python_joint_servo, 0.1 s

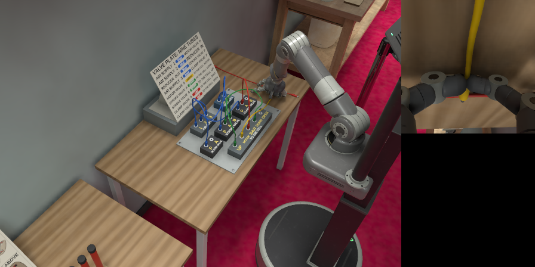R joints 16 58 -23 98 31 11 -72, 564 -404 847, 16 -35 -92, 98 20 9, 0, tips 0 -13 157, 30 116 164, 0 7 161, -30 100 174. Torso joints 860. Base. Camera -70 1207 2344, 39 -55 -74, -81 -59 0
arm.servo_j([0.274, 1.016, -0.408, 1.709, 0.544, 0.198, -1.250])
arm.gripper.move(0.000)
arm.move_thumb(0.000, -0.013, 0.157)
arm.move_index(0.030, 0.116, 0.164)
arm.move_middle(0.000, 0.007, 0.161)
arm.move_ring(-0.030, 0.100, 0.174)
torso.move(0.860)
base.move(0.000, 0.000, 0.000)

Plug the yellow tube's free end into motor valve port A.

arm.servo_j([0.224, 0.966, -0.464, 1.736, 0.509, 0.252, -1.243])
arm.move_thumb(0.000, 0.003, 0.147)
arm.move_index(0.030, 0.107, 0.170)
arm.move_middle(0.000, -0.021, 0.139)
arm.move_ring(-0.030, 0.098, 0.175)
